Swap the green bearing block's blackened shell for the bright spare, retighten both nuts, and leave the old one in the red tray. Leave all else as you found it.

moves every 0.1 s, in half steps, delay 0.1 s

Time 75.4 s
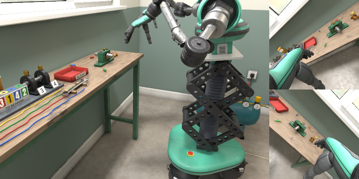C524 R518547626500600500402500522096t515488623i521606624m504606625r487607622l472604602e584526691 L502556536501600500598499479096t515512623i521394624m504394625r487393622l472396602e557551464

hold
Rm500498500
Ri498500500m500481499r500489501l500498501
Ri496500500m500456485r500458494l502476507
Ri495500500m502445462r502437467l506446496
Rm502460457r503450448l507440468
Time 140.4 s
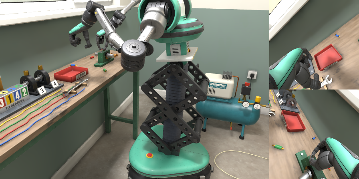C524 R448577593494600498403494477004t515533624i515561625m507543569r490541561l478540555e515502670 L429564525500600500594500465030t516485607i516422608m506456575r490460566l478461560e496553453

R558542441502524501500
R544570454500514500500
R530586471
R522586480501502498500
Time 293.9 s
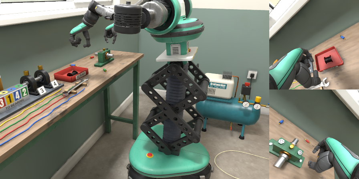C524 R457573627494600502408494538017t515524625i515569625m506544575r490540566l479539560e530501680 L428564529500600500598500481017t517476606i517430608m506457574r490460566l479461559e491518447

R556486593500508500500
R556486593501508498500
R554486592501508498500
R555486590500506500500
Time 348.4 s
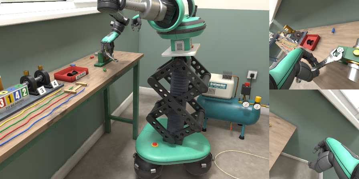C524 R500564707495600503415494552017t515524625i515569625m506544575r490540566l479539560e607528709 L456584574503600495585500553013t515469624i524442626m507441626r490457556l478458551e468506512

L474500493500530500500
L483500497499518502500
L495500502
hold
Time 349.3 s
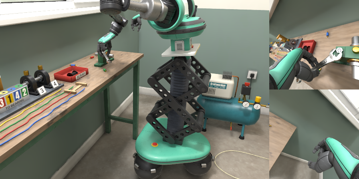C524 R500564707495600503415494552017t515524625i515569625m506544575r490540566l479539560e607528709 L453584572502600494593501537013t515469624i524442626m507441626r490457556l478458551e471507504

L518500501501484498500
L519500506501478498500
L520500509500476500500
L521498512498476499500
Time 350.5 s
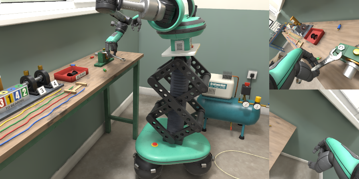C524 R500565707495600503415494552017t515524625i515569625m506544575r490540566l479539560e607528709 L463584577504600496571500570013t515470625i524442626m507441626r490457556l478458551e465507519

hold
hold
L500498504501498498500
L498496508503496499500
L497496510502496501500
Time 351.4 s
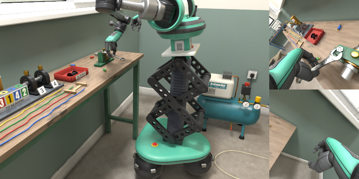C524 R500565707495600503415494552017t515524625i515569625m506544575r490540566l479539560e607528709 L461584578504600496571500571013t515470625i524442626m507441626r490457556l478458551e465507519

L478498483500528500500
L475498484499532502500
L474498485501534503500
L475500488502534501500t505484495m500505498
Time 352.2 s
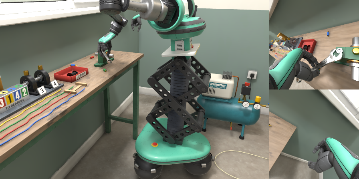C524 R500564707495600503415494552017t515524625i515569625m506544575r490540566l479539560e607528709 L453584573502600495592500539013t515470625i524442626m507441626r490457556l478458551e471507505

L499498502
hold
L500498500
hold
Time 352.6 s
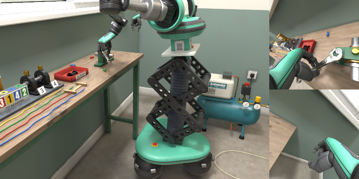C524 R500564707495600503415494552017t515524625i515569625m506544575r490540566l479539560e607528709 L452584573502600495592500539013t515470625i524442626m507441626r490457556l478458551e471507505

L499498506501498498500
L498498512501496498500
L496500516500496500500
L493500512
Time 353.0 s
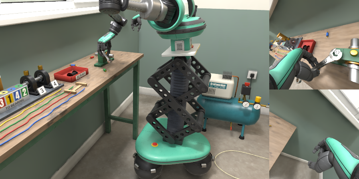C524 R500564707495600503415494552017t515524625i515569625m506544575r490540566l479539560e607528709 L452584575503600495591499541013t516470625i524442626m507441626r490457556l478458551e470507507

L493498508500502500500
L495498504500504500500
L496498503
hold
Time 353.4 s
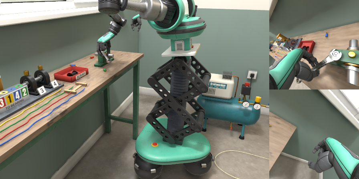C524 R500564707495600503415494552017t515524625i515569625m506544575r490540566l479539560e607528709 L451584576503600495592500540013t515470625i524442626m507441626r490457556l478458551e469507508

hold
L488496500502514501500t505481494i497512495m499506497
L479496497502528501500t505476491i497515494m499509496
L474496497501534503500t506474491e521498463
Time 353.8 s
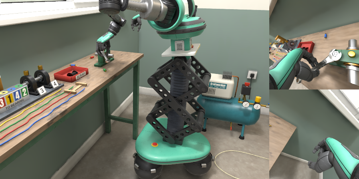C524 R500564707495600503415494552017t515524625i515569625m506544575r490540566l479539560e607528709 L450584575502600495594499534013t515470625i523443625m506442625r490457556l478458551e470507507

L471498498501536503500t506474490i498514494e521498466
L470498500501536503500m500506497
L471496502502536501500e525516464
L471496502502534501500e524524465
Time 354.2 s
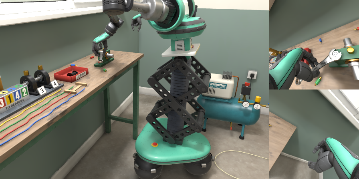C524 R500564707495600503415494552017t515524625i515569625m506544575r490540566l479539560e607528709 L445584574501600494600500509012t515471625i524444625m507443625r490457556l478458551e474507499

L470496504501534503500
L468496507501534503500
L470498508501536503500
L469496510501536503500m499504498
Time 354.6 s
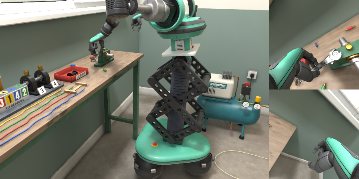C524 R500564707494600503415494552017t515524625i515569625m506544575r490540566l479539560e607528709 L440584575500600494599499485012t515472625i523444625m507444624r490457556l478458551e479510493

L468496512501534503500
L469496515501534503500e510514487
L469496515503536504500m500502499
L471496516503536502500
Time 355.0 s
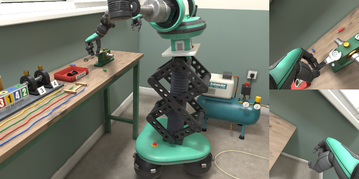C524 R500564707494600503415494552017t515524625i515569625m506544575r490540566l479539560e607528709 L435584576498600494592499461013t515473625i523446624m506445624r490457556l478458551e481512490

L470494520502534501500
L469496522501534503500t504470489i498510495m500501500
L472496521503532504500i498509496m499506497
L480496516503522504500
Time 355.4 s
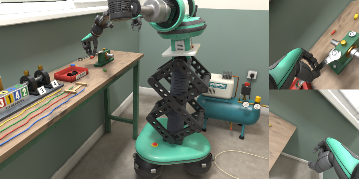C524 R500564707494600503415494552017t515524625i515569625m506544575r490540566l479539560e607528709 L431585578498600495580499440013t516475625i523447624m506446623r490457556l478458551e482513490

Li498507497m499504497
Lt503468489m500500499
Lt502467489m500499500
L491496509502500501500m500499501
L492496507502496501500m500502500
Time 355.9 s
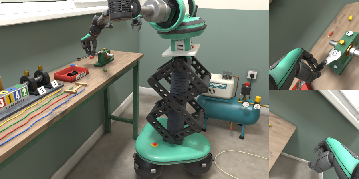C524 R500564707494600503415494552017t515524625i515569625m506544575r490540566l479539560e607528709 L430585579497600495576499435012t516476625i522448623m505450620r490457556l478458551e482513490

L494496503502490501500
L496496503502488501500i500505498m500502499
L500496500502488501500t502468489
L500498500499490502500
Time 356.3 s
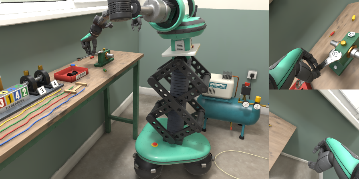C524 R500564707495600503415494552017t515524625i515569625m506544575r490540566l479539560e607528709 L430584579497600496579500439012t515475625i522448623m506449622r490457556l478458551e482513490

L500498500499490502500t503468489
L504502497500492500500t502486495i499507498m500504499
L506500497500494500500
L505500496t499506504i501499502m501498504r500503510l501503509
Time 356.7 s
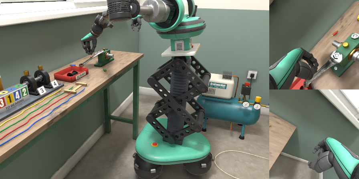C524 R500565707495600503415494552017t515524625i515569625m506544575r490540566l479539560e607528709 L430584579496600495583500445000t516455620i523448624m506449621r490457556l478458551e482513490

L503500499500498500500t499504504i500501502m501499504
Lt499501502
Lt500498500m500500501
Lt501489496i498507497m499506497r500500499l500500499
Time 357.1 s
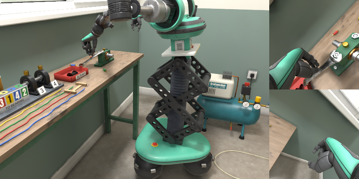C524 R500564707495600503415494552017t515524625i515569625m506544575r490540566l479539560e607528709 L431584578497600495585500447000t515460624i524448626m507449626r490460565l479461559e482514489

Lt502481492i497510495m499510494r500500497l501500497
Lt502481492i498510496
L499498497504500497500t501490497i499505498m499504498r500500497l501499497
L499498493513500493500t500498499i500501499m499500500r500500497
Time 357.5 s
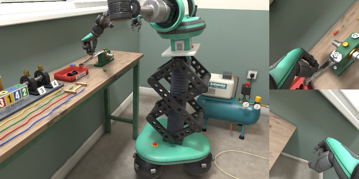C524 R500564707495600503415494552017t515524625i515569625m506544575r490540566l479539560e607528709 L431584578497600495584500446000t515457623i524450625m507451624r490460563l479461557e482514489

L502498488521500487500t500499499i499501499m499500500l500500498
L503498483527500481500r500499498l500499498
L502500485526500482500
L501504489518500489500l500499500
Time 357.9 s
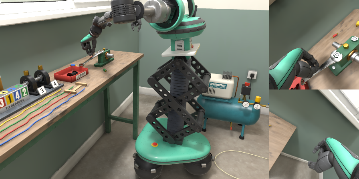C524 R500564707495600503415494552017t515524625i515569625m506544575r490540566l479539560e607528709 L432584577506599509584500447000t515458623i524449625m506450625r490460560l479460554e487516485

L502506497510500494500r500499501l500500501
L500508500
hold
L502502501
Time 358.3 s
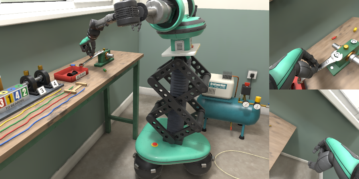C524 R500564707495600503415494552017t515524625i515569625m506544575r490540566l479539560e607528709 L432585576511598518585500447000t515458623i524449625m506450625r490459560l478459555e489517483

Lt500497500m500502500
hold
L500500500m500502499
hold
L500502500
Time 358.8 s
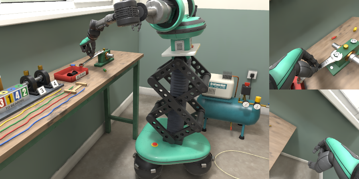C524 R500564707495600503415494552017t515524625i515569625m506544575r490540566l479539560e607528709 L432586576511598518585500447000t515458624i524449625m506450625r490458561l478459555e489517483

hold
L500502500
hold
hold
hold
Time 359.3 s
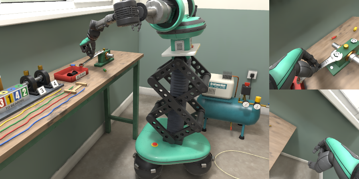C524 R500564707495600503415494552017t515524625i515569625m506544575r490540566l479539560e607528709 L432586576511598518585500447000t515458624i524449625m506450625r490458561l478459555e489517483

L502500501
L502502501
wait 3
L500502500
hold
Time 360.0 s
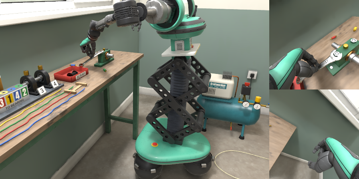C524 R500564707495600503415494552017t515524625i515569625m506544575r490540566l479539560e607528709 L432587576511598518585500447000t515458624i524449625m506450625r490458561l478459555e489517483

L500502500
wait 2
L500498500t500499499i499500500m500499500
L499494497t500507500i501493501m500491500r500500502l501501502
Lt500516500i501487501m500485500r500501505l501502503
L500496500t500518500i500484500m500484500l500501504
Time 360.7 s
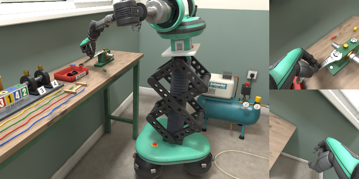C524 R500564707495600503415494552017t515524625i515569625m506544575r490540566l479539560e607528709 L432586576511598518585500447000t515459624i524447625m506448625r490458561l478460555e489517483

Lt500512500i499487499m500488500r500501503l500501502
Ll500500502
hold
L500500500
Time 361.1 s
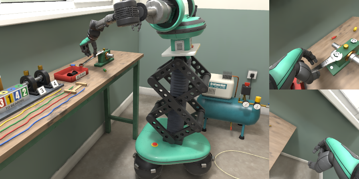C524 R500564707495600503415494552017t515524625i515569625m506544575r490540566l479539560e607528709 L432586576511598518585500447030t515476624i524431625m506431625r490460566l479461559e489517483

L500504500
L502508501
L502510501
L501512503
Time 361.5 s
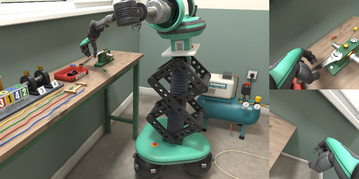C524 R500564707495600503415494552017t515524625i515569625m506544575r490540566l479539560e607528709 L432587576511598518585500447031t515476624i524430625m506430625r490460566l479461560e489517483

L501510503
L502508501
hold
L500502500
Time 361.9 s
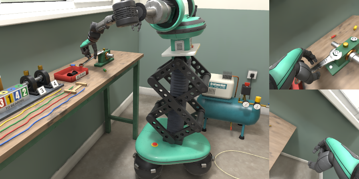C524 R500564707495600503415494552017t515524625i515569625m506544575r490540566l479539560e607528709 L432589576511598518585500447031t515476624i524430625m506430625r490460566l479461560e488518483

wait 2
Lt500497500i500501500m500502500
Lt500495500i500503500m500504500
Lm500504500
Lt500496500i500503500m500504500
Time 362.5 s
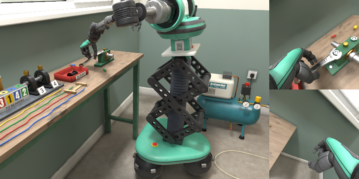C524 R500564707495600503415494552017t515524625i515569625m506544575r490540566l479539560e607528709 L432589576511598518585500447027t515474624i524431625m506432625r490460566l479461560e488518484

Lt500497500i500503500m500504500
Lt499497500i500503500m500504500
Lt499497500i500503500m500504500
Lt500497500i500503500m500504500
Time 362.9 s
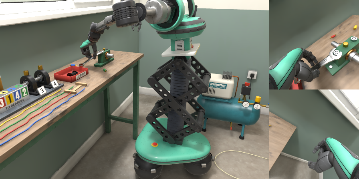C524 R500564707495600503415494552017t515524625i515569625m506544575r490540566l479539560e607528709 L432589576511598518585500447018t515470624i524436625m506438625r490460566l479461560e488518484

Lt500502500i500503500m500502500
Li500504500m500499500
hold
Li500504500
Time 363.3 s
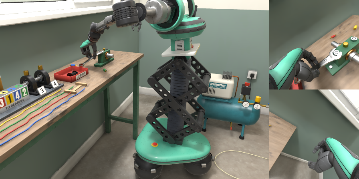C524 R500564707495600503415494552017t515524625i515569625m506544575r490540566l479539560e607528709 L432589577511598518585500447017t515471624i524439625m506439625r490460566l479461560e488518484

Lt501494499i500501500m500503499l500500499
Lt501488497i499503499m500506498r500500497l501500497
Lt501483495i499505497m500508497
Lt501485496i499507497r500500497l501499497
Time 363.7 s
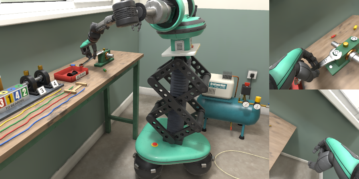C524 R500564707495600503415494552017t515524625i515569625m506544575r490540566l479539560e607528709 L432589576511598518585500447014t515469624i524440625m506440625r490460565l479461559e488518484

Lm499507497r500500497l501500497
Ll500500498
Lr500500497l500500498
Lr500499497l500500498
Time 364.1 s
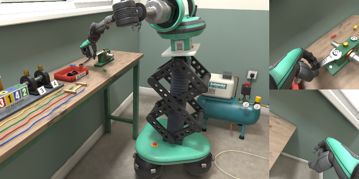C524 R500564707495600503415494552017t515524625i515569625m506544575r490540566l479539560e607528709 L432589576511598518585500447013t515468624i524440625m506440625r490460561l479461555e488518484

L502496501496500503500
L502492501493500505500r500499498l500499498
L501488503486500508500
L501486503482500511500
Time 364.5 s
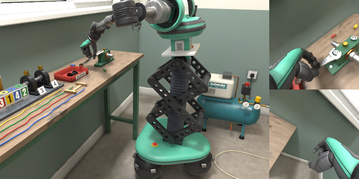C524 R500564707495600503415494552017t515524625i515569625m506544575r490540566l479539560e607528709 L433589576509598515585500447013t515468624i524440625m506440625r490459558l479460553e488518484

L503484502482500511500r499499499l500499499
L503484499485500510500
L499488497489500508500
L498492495493502505500r500499499l500499499
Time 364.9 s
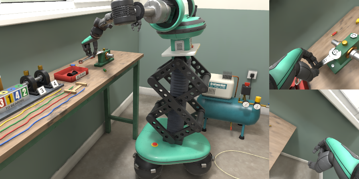C524 R500564707495600503415494552017t515524625i515569625m506544575r490540566l479539560e607528709 L432586576502600503585500447013t515468624i524440625m506440625r490458557l478459551e486516485

L497496489
L496498486
L497500489
hold
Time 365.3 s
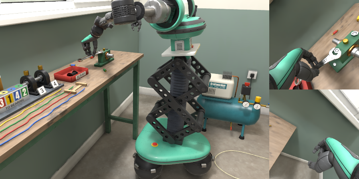C524 R500565707495600503415494552017t515524625i515569625m506544575r490540566l479539560e607528709 L432585575500600500584500446013t515468624i524440625m506440625r490458556l478458551e486516485

hold
hold
L498498495494498503500
L498496492490498506500
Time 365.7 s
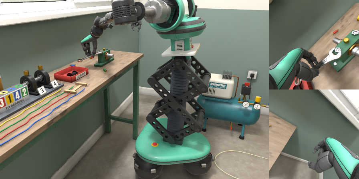C524 R500564707495600503415494552017t515524625i515569625m506544575r490540566l479539560e607528709 L432585574499600498584500446013t515468624i524440625m506440625r490458556l478458551e487516485

L497490489493500505500
L496482486
L498470487500498500500
L502466497500490500500t501493498m500503500r500499500
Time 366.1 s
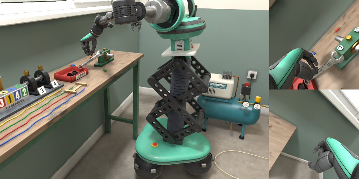C524 R500564707495600503415494552017t515524625i515569625m506544575r490540566l479539560e607528709 L431583571497600495585500447000t516458621i523445623m505446622r490458556l478458551e487516484

L510476515500476500500i500502500m500502500e483482514
L518488529501462498500t499506503i501498502m501499503r500502510l501503509
L524494539501452498500t499505503i501499502m501500502r500503510
L525498541498448499500t499503503i500500502m501501502
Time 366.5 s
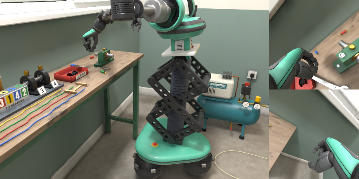C524 R500564707495600503415494552017t515524625i515569625m506544575r490540566l479539560e607528709 L433578575498600495594500465000t516459622i524445624m506446624r490459561l479460555e485513487

L517498528498466499500t500499502i500503501m500503501
Lt500496500i500505500
Lt500495499i500503499m500503499
L501500498500500500500t501489496i499506498m499506497r500500498l500500498
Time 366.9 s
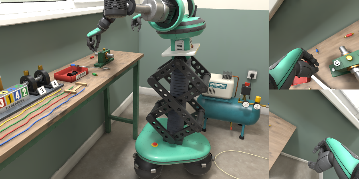C524 R500565707495600503415494552017t515524625i515569625m506544575r490540566l479539560e607528709 L436578579499600494599500485000t515459625i524448626m506449626r490460566l479461559e477510495

Lt501487495i498506497m499507496r500500497l501500497
Lt500496499i499502500m500502499r500500497
Lr500500497l501499497
Lr500500497
